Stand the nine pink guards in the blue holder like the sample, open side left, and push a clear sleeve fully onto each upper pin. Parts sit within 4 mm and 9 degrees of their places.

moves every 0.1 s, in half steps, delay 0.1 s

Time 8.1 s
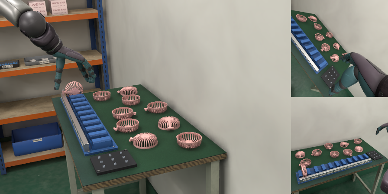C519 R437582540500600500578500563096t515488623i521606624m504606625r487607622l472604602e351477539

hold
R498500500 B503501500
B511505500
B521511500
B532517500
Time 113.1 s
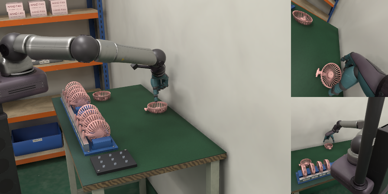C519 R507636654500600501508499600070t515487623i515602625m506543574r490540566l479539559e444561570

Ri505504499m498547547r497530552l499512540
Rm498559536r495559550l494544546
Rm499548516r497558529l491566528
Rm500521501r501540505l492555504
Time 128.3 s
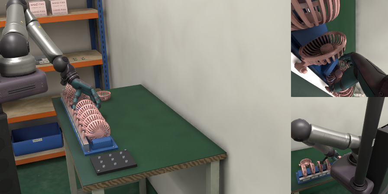C519 R426640633504571430592524530088t515496625i521600625m504599625r488594622l472594607e348531691

Rt500495500i500502500m500506500r500506500l500504498
Rt500493499i500505499m500507500r500508500l500510495
Ri500504499r500508500
Rm500502500r500507500
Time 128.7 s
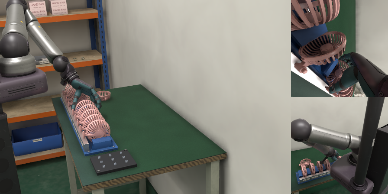C519 R426640633504571430592524530096t515491624i521603625m504604625r488600622l472599605e348531691

hold
hold
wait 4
R500476498
R502450502502502500500
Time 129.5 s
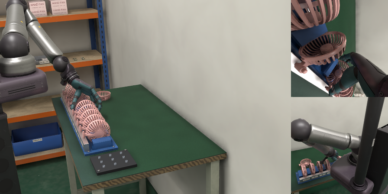C519 R426640633504571430592524530096t515488623i521606624m504606625r487607622l472605602e348531691

R505424529510510501500
R510416561520520500500
R516428598530528499500e491402437
R519450623539536496500
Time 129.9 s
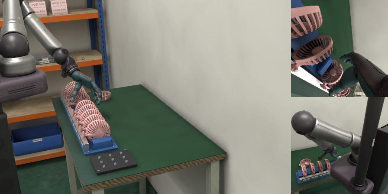C519 R427631637501574433593523527096t515488623i521606624m504606625r487607622l472605602e346520684

R522472637543540494500
R523486643545542491500
R523498645545542489500
R521506645546542487500
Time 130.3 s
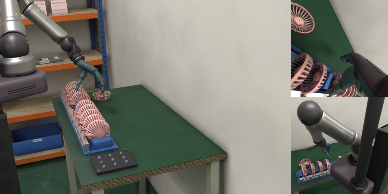C519 R430625659491587452598516511096t515488623i521606624m504606625r487607622l472605602e346511678

R519514645544542484500
R517520645544542480500
R517528643542542478500
R516538636538540478500
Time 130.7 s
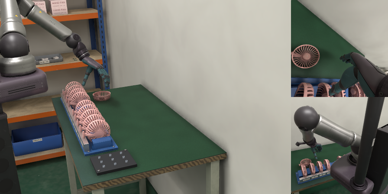C519 R433627684491597477599507490096t515488623i521606624m504606625r487607622l472605602e343518682

R512546612532532481500
R508546581524524486500
R503534545515514492500
R502518520
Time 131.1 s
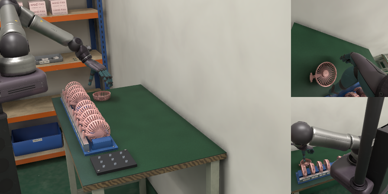C519 R435634704499600497596500472096t515488623i521606624m504606625r487607622l472605602e339533688

hold
hold
hold
hold
hold
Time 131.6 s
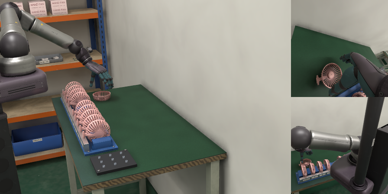C519 R436636707501600500595499469096t515488623i521606624m504606625r487607622l472605602e338536690

hold
R500496496
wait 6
R500516496
R498534496500500498500
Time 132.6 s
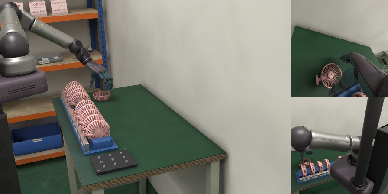C519 R436636707501600500595499469096t515488623i521606624m504606625r487607622l472605602e338536689

R499548494
R498550496
R498544496
R500536496500500500500
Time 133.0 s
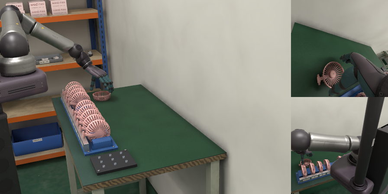C519 R436642707501600500595499469096t515488623i521606624m504606625r487607622l472605602e339540691

R498522498
hold
hold
hold
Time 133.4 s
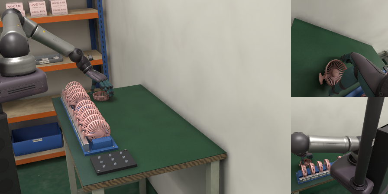C519 R436647707501600500595499469096t515488623i521606624m504606625r487607622l472605602e339544692

hold
Rt500509501i500488501m500488500r500488500l500491505
hold
Rt500508501i500493500m500490500r500490499
Rt500503501i500500501m500501500r500496499l500496502
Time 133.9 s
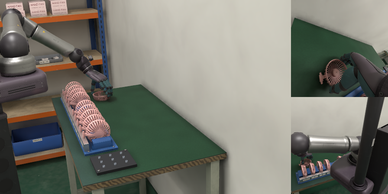C519 R436647707501600499595499469089t515493623i521597625m504597625r488596622l472597606e339544692

Rt500508502i500497501m500501500r500497500l500497501
Rt500513502i500493501m500498500
Rt501516502i500490501m500495500
Rr500499500
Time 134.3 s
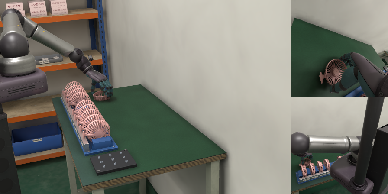C519 R436647707501600499595499469088t515495624i521598625m504598625r488593622l472593608e339544692

hold
hold
R506490501500486500500
R511482507500468500500
R521482514500442500500
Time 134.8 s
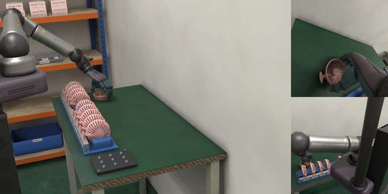C519 R436647707501600499596499472087t515496624i522598625m504598625r488592622l472593608e339543692

R526488519500422500500
R530494521500410500500
R532496523502404500500
R529496527502404500500
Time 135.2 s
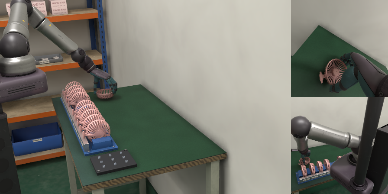C519 R440645710501600499599499514087t515496624i522598625m504598625r488592622l472593608e353530691

R527496529504408500500
R522500524504426500500
R514506518504448500500
R507508509t499514501i499490501
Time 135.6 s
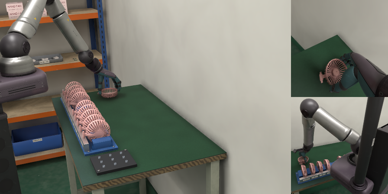C519 R445646714501600499582499558087t515496624i522598625m504598625r488592622l472593608e384516683

hold
R500502500502496500500
hold
hold
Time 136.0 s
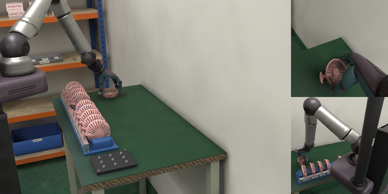C519 R445647715501600501577499564087t514496624i521598625m504597625r488592622l472593608e392515680

hold
Rt500507501i500495501m500498500
Rt501500500i500500501m500499500
Rt500498500i500502500m500502500r500502500l500502499
Rt500496500i500504500m500505500r500505500l500504498
Rt500493499i500506499m500509500r500511500l500511495
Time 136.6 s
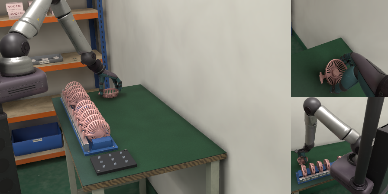C519 R445647715501600501577499564090t515494624i521599625m504598625r488593622l472593607e392515680

Ri500507499r500510500l500512494
Rt501497499i500504499r500508500l500508496
Ri500501500r500505500l500502499
hold
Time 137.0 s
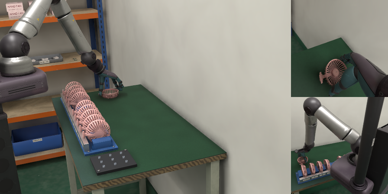C519 R445647715501600501577499564096t515487623i521607624m504606625r487604622l472606602e392515680

hold
R500474496502500500500
R501450494506504505500
R504434484524520519500
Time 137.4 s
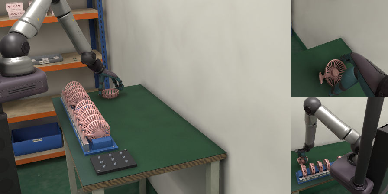C519 R445645715501600501577499564096t515487623i521606624m504607625r487607622l472605602e392515679

R507432475545538533500
R511440467562550541500e615454379
R512454463570556539500
R508470465577556536500
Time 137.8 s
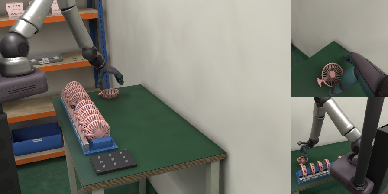C519 R446635712487596526588499547096t515487623i521606624m504607625r487607622l472605602e403506666

R504488464577554530500
R501510468568548523500
R500530476555538516500
R497544494535524510500
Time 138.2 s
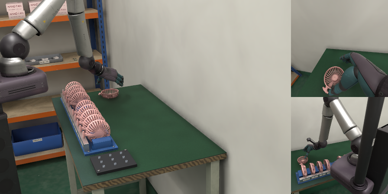C519 R447633709487575564598501520096t515487623i521606624m504607625r487607622l472605602e420509653

R497552512
R496556524
R496558524502502500500
R496550520
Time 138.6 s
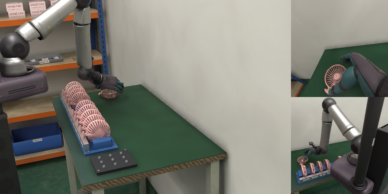C519 R446641711490567573599502512096t515487623i521606624m504607625r487607622l472605602e429521655

R496540516
R497524508
hold
hold
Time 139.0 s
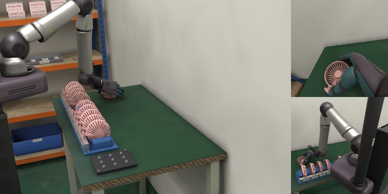C519 R446648714490567573599502512096t515487623i521606624m504607625r487607622l472605602e431528659

hold
Rt500502501i500499500m500498500r500499500l500499501
Rt500511502i500489501m500488500r500488500l500491505
Ri500497501m500498500r500493500l500495503
Rt500508501i500495501m500496500r500497500l500498501
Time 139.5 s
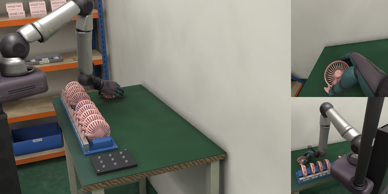C519 R446648714490567573599502512096t515490624i521603625m504604625r488604622l472603603e431529660

Rt500501500i500497501r500495500l501495502
Rt500503501i499491501m500496500
Rt500510502i499490501m500495500
Rt500515502
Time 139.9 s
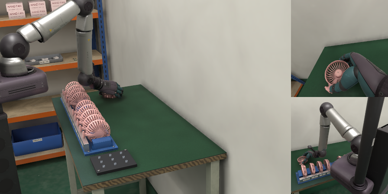C519 R446648714490567573599502512090t515494624i521599625m504600625r488596622l473593608e431529660

hold
Ri500491501m500497500r500498500
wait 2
R498474498
R498444496
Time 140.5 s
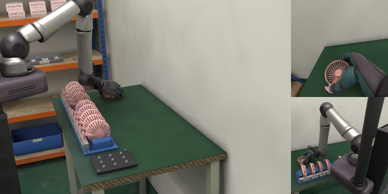C519 R446648714490567573599502512087t515496625i521599625m504598625r488593622l473591608e431529660

R497402488492498501500
R497374474482494502500
R494362457468490503500
R490366441457486504500
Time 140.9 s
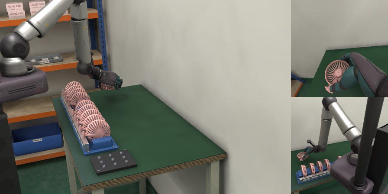C519 R446633712488571569599503513087t515496625i521599625m504598625r488593622l473592608e425515655

R485382428447482505500
R482398418439480504500
R479416409431478503500
R474432405426476500500
